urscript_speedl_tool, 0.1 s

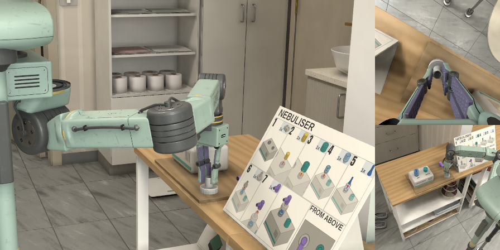R 69 570 1588, 0 100 0, -77 0 63, 20. Camera 624, 0 26 97, 100 -2 0

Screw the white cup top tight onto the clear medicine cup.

speedl(in_tool([-0.002, 0.004, -0.050, 0.00, 0.00, -0.05]), a=5)
rq_move(225)
